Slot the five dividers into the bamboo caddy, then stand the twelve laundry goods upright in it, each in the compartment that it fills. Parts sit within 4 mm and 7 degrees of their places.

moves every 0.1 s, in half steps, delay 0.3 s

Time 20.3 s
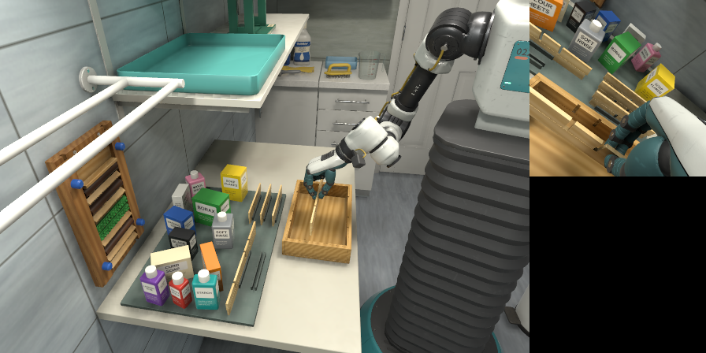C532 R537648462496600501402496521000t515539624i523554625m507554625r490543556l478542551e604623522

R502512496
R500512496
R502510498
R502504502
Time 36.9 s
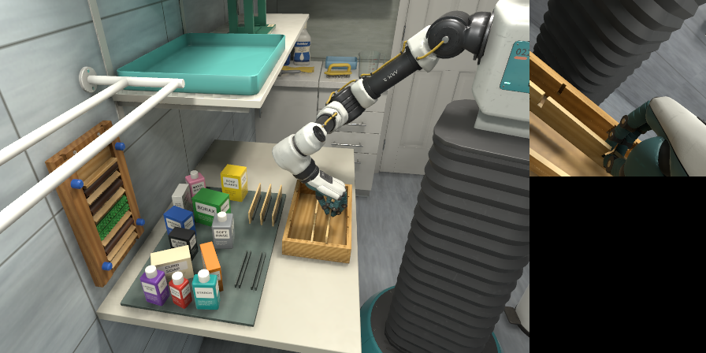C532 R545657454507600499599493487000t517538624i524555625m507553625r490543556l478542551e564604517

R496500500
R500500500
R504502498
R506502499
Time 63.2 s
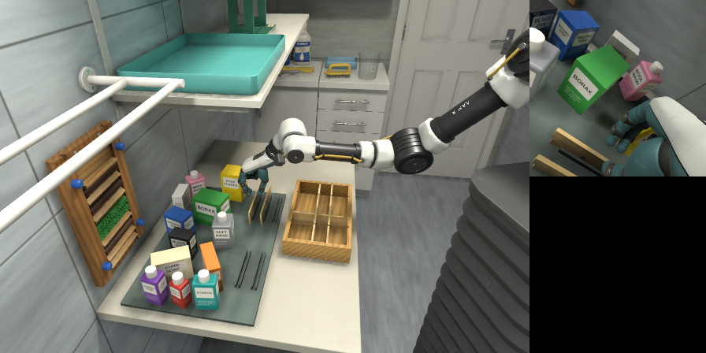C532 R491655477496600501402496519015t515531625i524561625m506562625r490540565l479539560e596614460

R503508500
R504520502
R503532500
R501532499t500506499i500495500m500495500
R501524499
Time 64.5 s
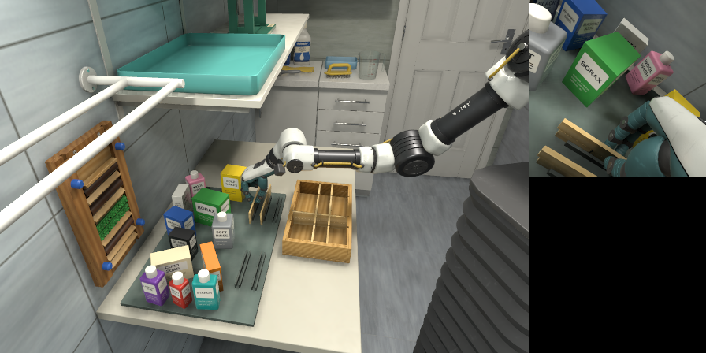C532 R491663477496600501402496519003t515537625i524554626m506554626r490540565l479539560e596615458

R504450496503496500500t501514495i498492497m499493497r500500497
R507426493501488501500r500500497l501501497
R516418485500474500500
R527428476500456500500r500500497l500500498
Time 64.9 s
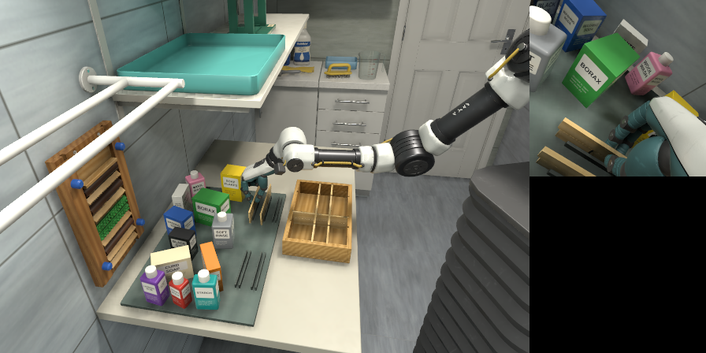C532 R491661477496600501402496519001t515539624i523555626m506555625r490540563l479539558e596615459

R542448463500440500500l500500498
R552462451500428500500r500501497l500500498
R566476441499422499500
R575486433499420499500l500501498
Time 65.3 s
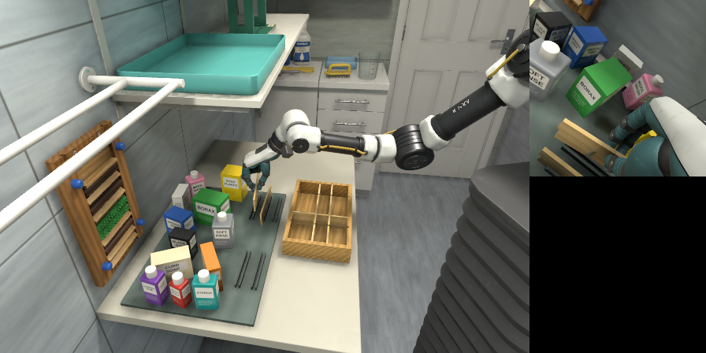C532 R494648475496600501400496504000t515539624i524554626m506555625r491540560l479540555e598613465

R585496433499420499500
R589500434499420499500r499501499
R596500439499420499500
R601498442499420499500
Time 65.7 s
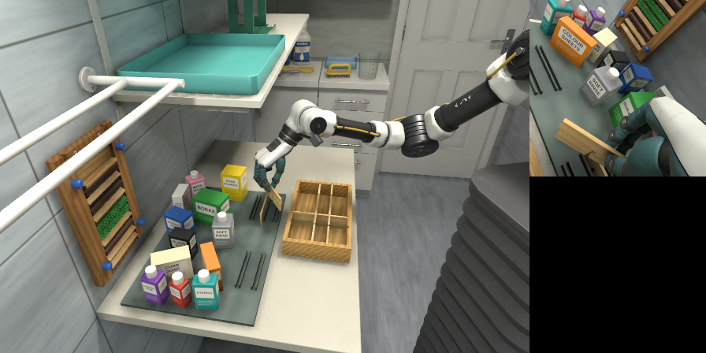C532 R505643465496600499410496456000t515539624i524554625m506555625r491541557l479540553e606610476

R602500446499424499500
R595504453499434499500
R574516463499448499500
R548528476499468499500
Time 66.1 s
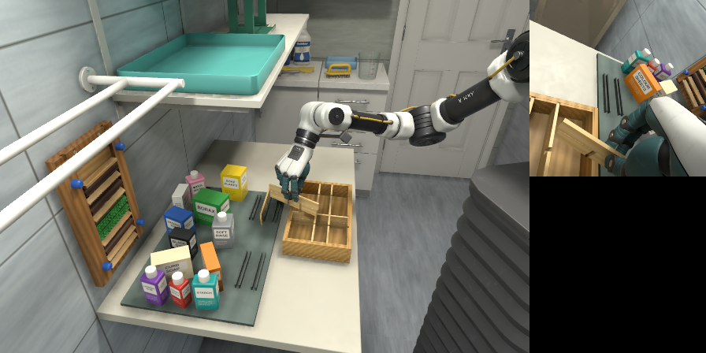C532 R523643453497600498445497417000t515539624i524554625m506555625r490542556l478541552e613607485

R523530487499484499500
R510520494
hold
R499498499
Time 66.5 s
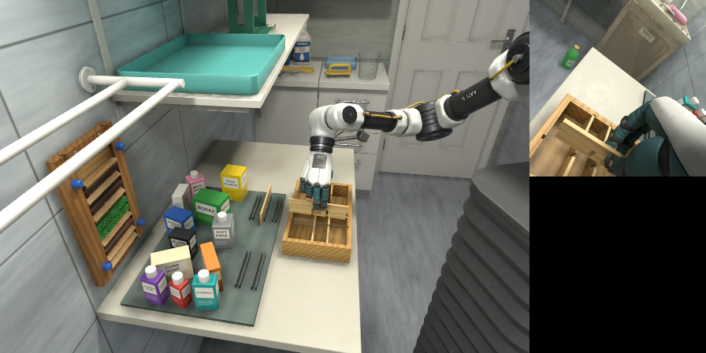C532 R537646446498600497477497403000t515539624i524554625m506555625r490542556l478541551e618606487

hold
R499498499500500497500
R499504499498502494500
R497510500496504493500
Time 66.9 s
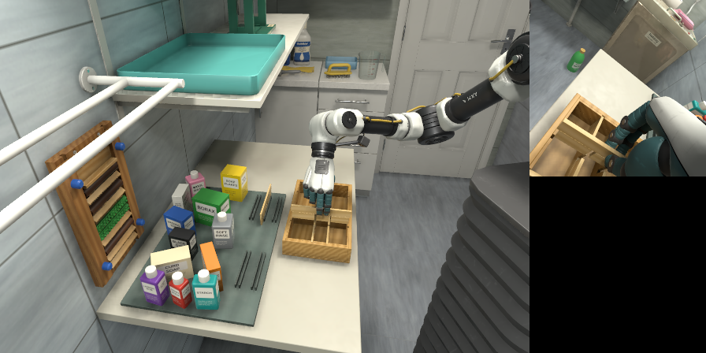C532 R538649446499600497479497402000t515539624i524554625m506555625r490542556l478541551e619607486

R499514499
R499514499
R499508499500500500500
R496502501
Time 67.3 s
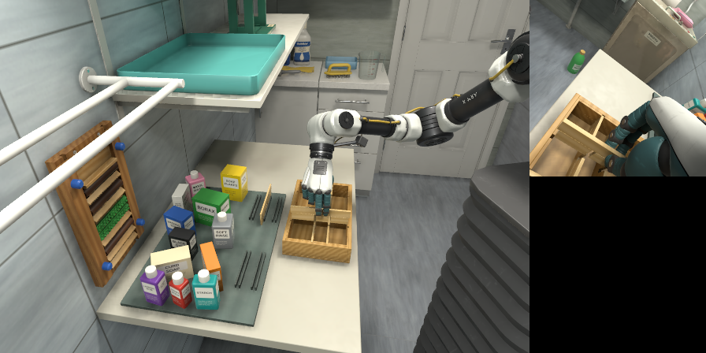C532 R538650446502600495478496403000t515539624i524554625m506555625r490542556l478541551e618608485

R497500500
R500500497
R503500495500500503500
R506500495501500504500
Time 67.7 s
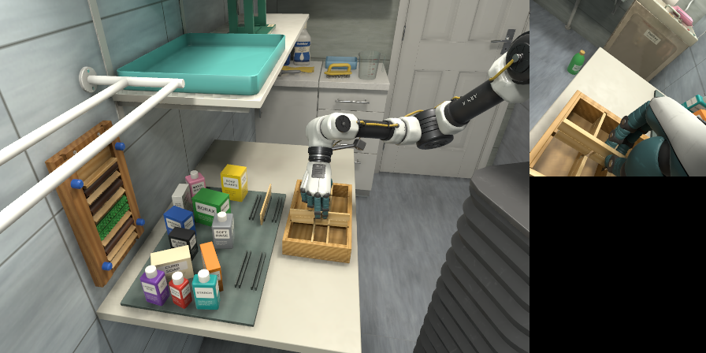C532 R538652446503600495478495403000t515539624i524554625m506555625r490542556l478541551e617609483

R504500496501500504500
R503502497
R500502500500500503500
R499504501
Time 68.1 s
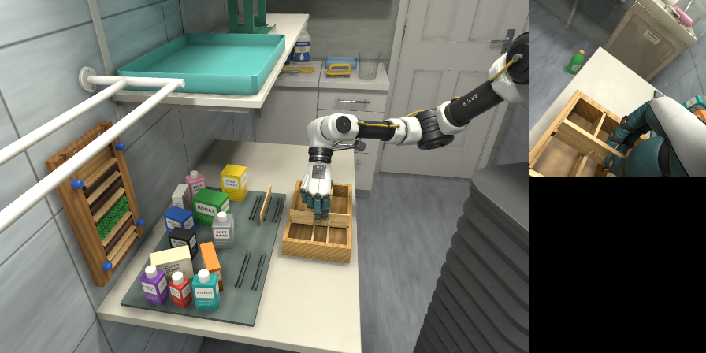C532 R538653445501600495478495403000t515539624i524554625m506555625r490542556l478541551e618609483

R500510500
R500514497
R500512497
hold
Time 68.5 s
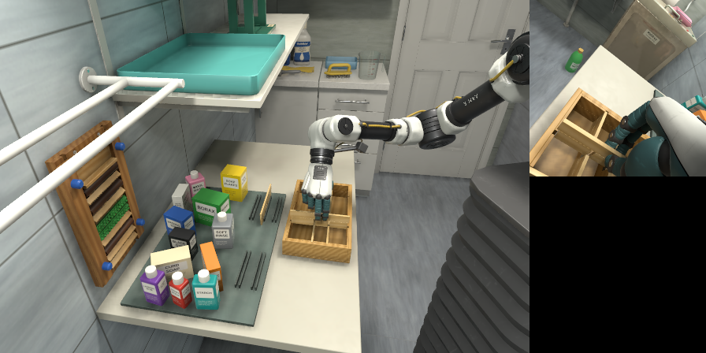C532 R538654446499600495478495403000t515539624i524554625m506555625r490542556l478541551e619609484

hold
R501496499
hold
R501498499
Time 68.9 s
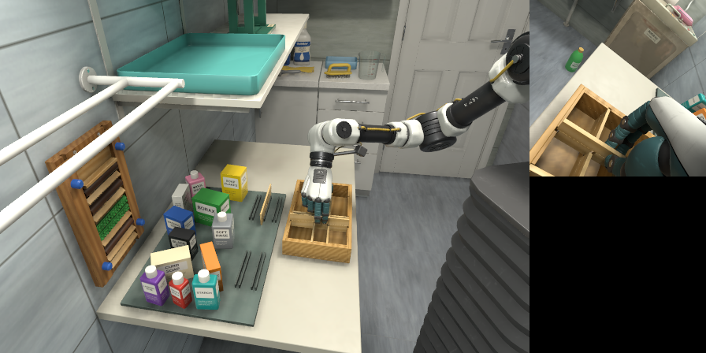C532 R538656446500600495478495403000t515539624i524554625m506555625r490542556l478541551e619611482

R503502500501500501500
R503504500
R503504497
R502502496
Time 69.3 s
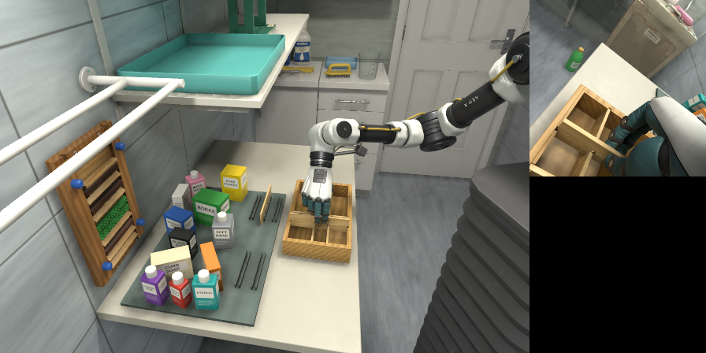C532 R538656446499600495478495403000t515539624i524554625m506555625r490542556l478541551e619611482

R500502494
R500500494
R499500493
R500500494
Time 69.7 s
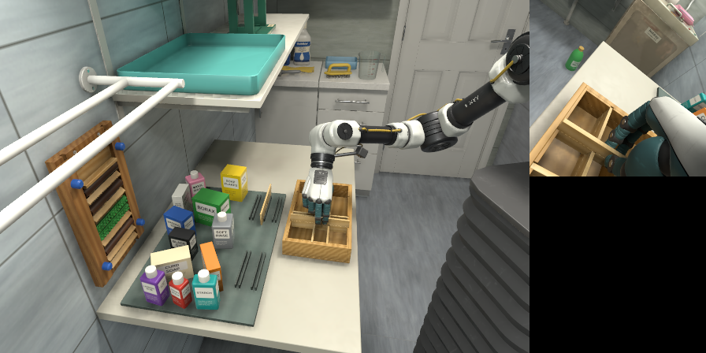C532 R538657446499600495478495403000t515539624i524554625m506555625r490542556l478541551e620611482

R501500499
R501498501
hold
hold
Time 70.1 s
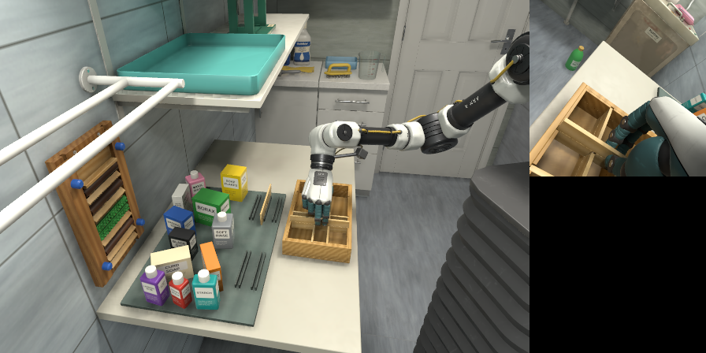C532 R538658445499600495478495403000t515539624i524554625m506555625r490542556l478541551e620612481

hold
hold
hold
R499498499
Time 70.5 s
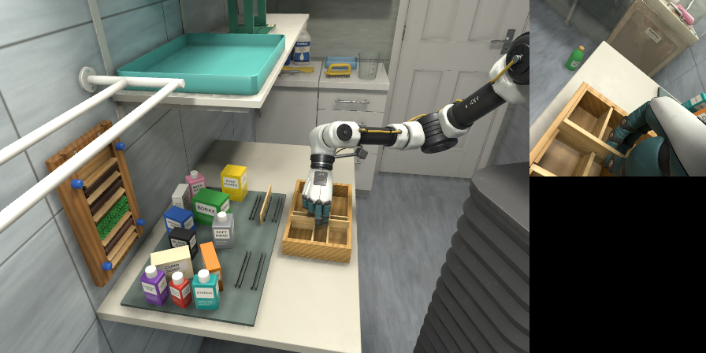C532 R538658446499600495478495403000t515539624i524554625m506555625r490542556l478541551e620612481

hold
hold
hold
R501500501t502521491i497488495m500489494r500501500
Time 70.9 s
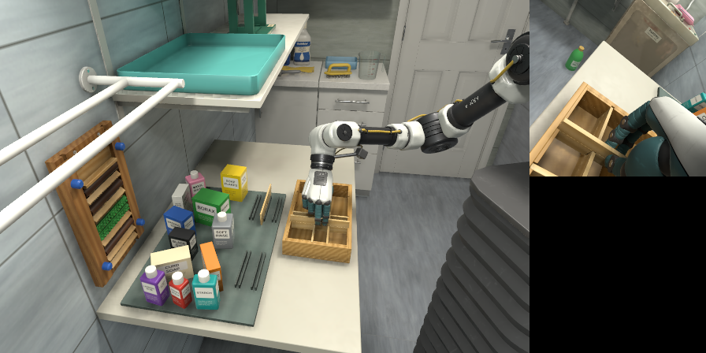C532 R538658446499600495478495403000t515539624i524554625m506555625r490542556l478541551e620612481

Rt504528487i496484493m499486492
R503500500501500501500t504529486l500501500
R502500496m499485491
R500500497m503484491r500501499
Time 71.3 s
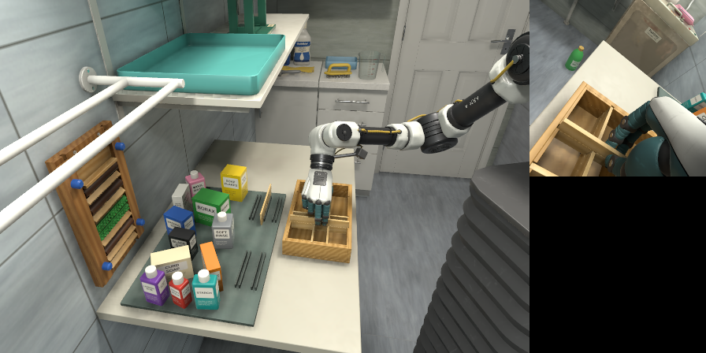C532 R538658446499600495478495403000t515540624i523554625m506554625r490542556l478541551e620612481

R501500499500500500500l500500499
R499500499m498486492
R496500498
R496500498
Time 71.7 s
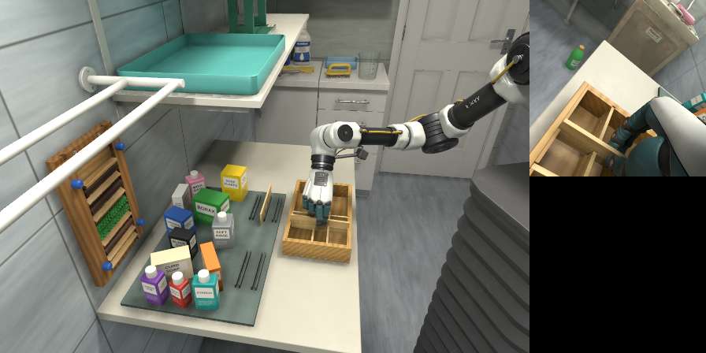C532 R538658446498600496478495403000t514540624i521554625m506554625r490543556l478542551e620612481

R499502499
hold
hold
R500498500499500499500t503526488i500485493
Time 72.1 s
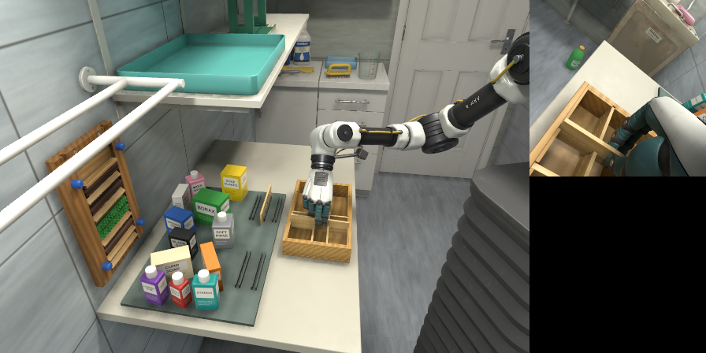C532 R538658446498600495478495403000t514540624i520554625m505554625r490543556l478542551e620612481

R501494499500498497500t502522491i500487495m500488494
R500494497t502519492i500489495m500490495
R500496494500496497500t501518493i498490496m500491495
R500496494500496500500t501517494m499492496
R500496494500496500500t501516494i498491496
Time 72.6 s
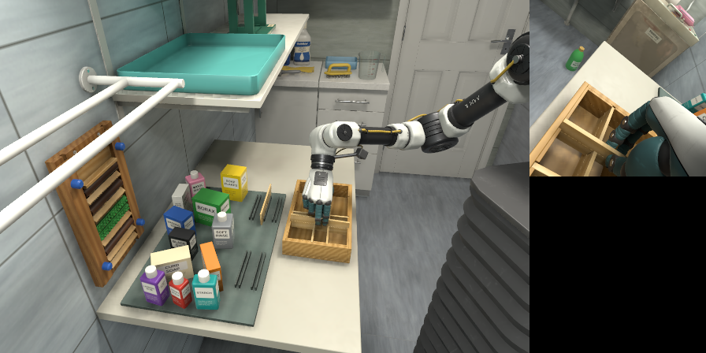C532 R538658446499600495478495403000t514540624i524554625m506554625r490543556l478542551e620611482

R501496499500500500500t501515494
R503498500500502500500i498492497m500493497
R503498500500504500500t501515495
hold
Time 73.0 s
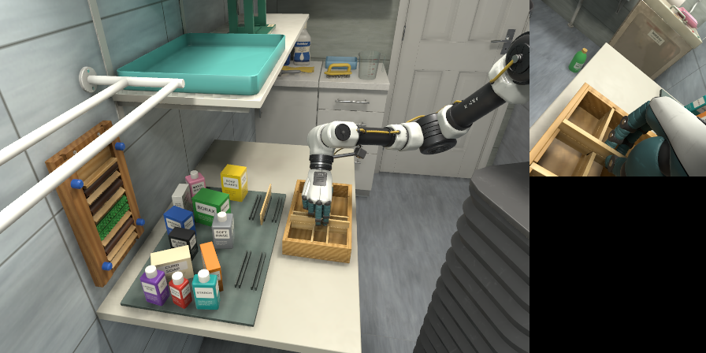C532 R538658445500600495481495402000t514539624i524554625m506554625r490543556l478542551e619612480

Rt501514495
hold
hold
R501498499t503522491i497488495m499490494r500500501l501500501
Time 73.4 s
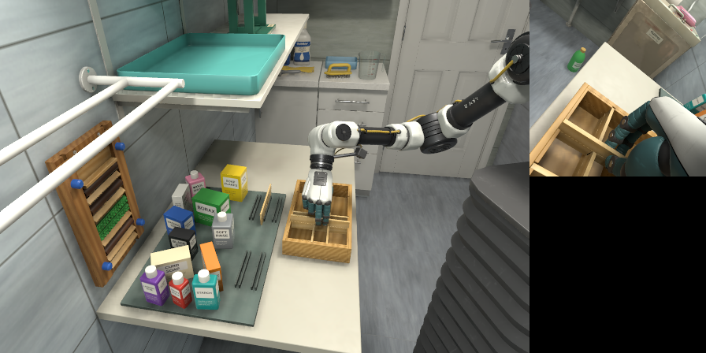C532 R538658446500600495479495402000t514539624i524554625m506554625r490543556l478542551e619612481

Rt504529486i496485493m499486492
R500498500i496484493
R499498501t504529486m500486492
R497498500r500500499
R497498497
R499498496
R502498496
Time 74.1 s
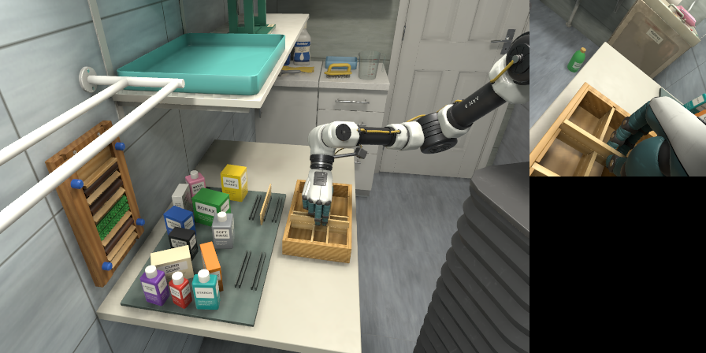C532 R538658446500600495479495402000t514540624i521554625m505554625r490543557l478542551e619612481

R499500499
R497500500
hold
R499498499500500500500
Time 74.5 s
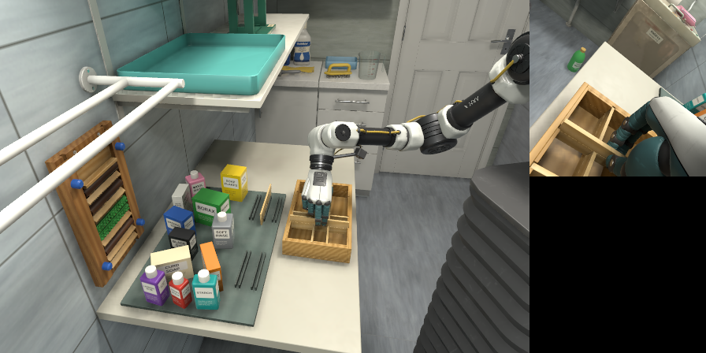C532 R538658446500600495479495402000t514540624i521554625m506554625r490543556l478542551e619612481

hold
hold
R503498497
R506496498500500497500
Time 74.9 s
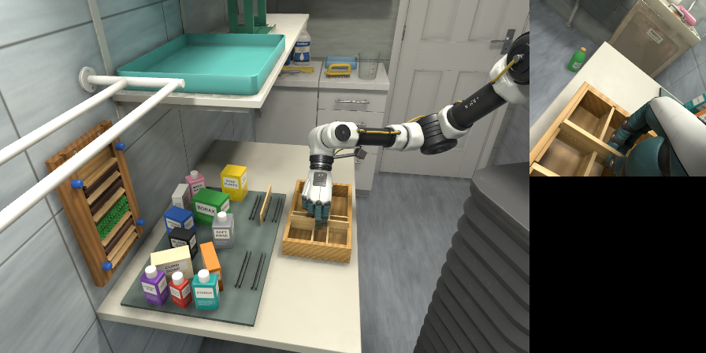C532 R538659446500600495479495402000t514540624i521554625m506554625r490543556l478542551e619612480

R504496499
R500496500
hold
R499498496
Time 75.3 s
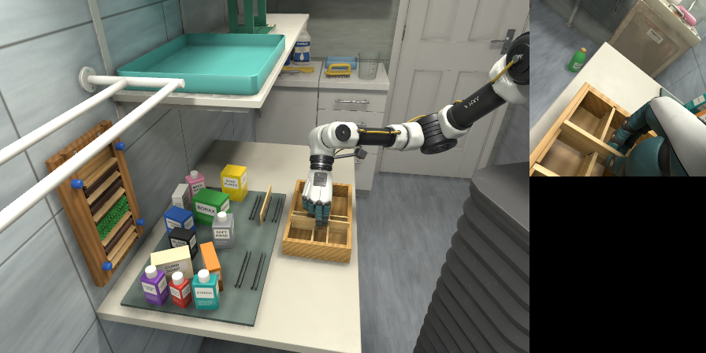C532 R539658446501600495479495402000t513540624i521554625m506554625r490543556l478542551e619612481

R502498496
R503500497
R500500500
R497500500
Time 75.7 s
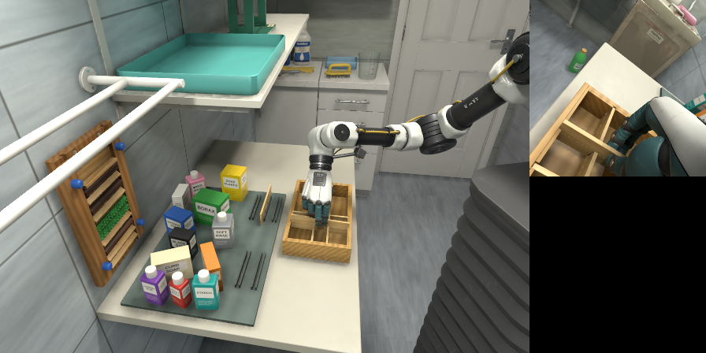C532 R538658445501600495479495402000t514540624i521554625m506554625r490543556l478542551e619612481

R499498499
R503498497
hold
hold
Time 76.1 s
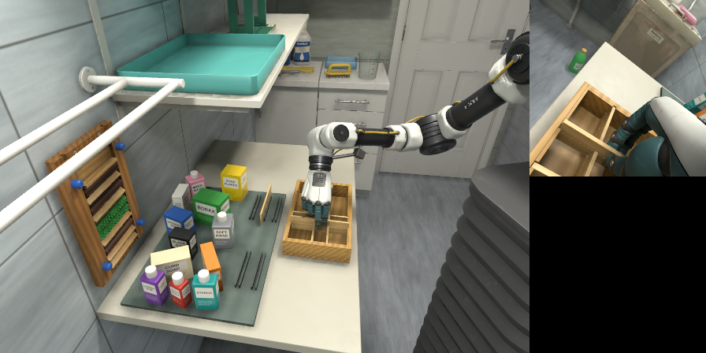C532 R538659446502600495479495402000t514540624i521554625m506554625r490543556l478542551e618612480

hold
R500504497t503525489i499486494m499488494l500500499
R499510499t503522491i500487495m499489495
R499516499t503520492i500489495m500490495
R500518500t502518493i498490496m501491495
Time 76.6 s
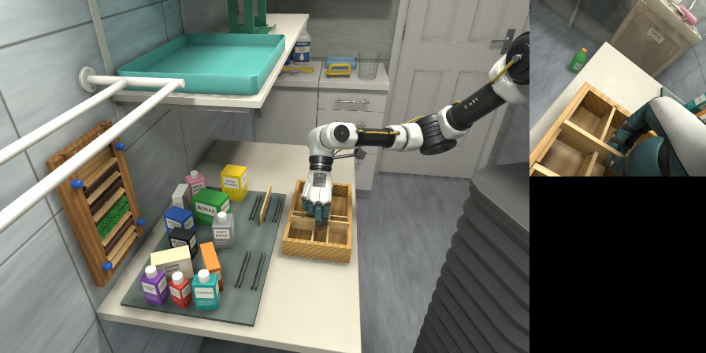C532 R538659446501600495479495402000t514540624i521554625m506554625r490543556l478542551e619612480

R501516499t501518493i497491496
R501512499t501517494m499492496
Rt501516494m499492496
hold
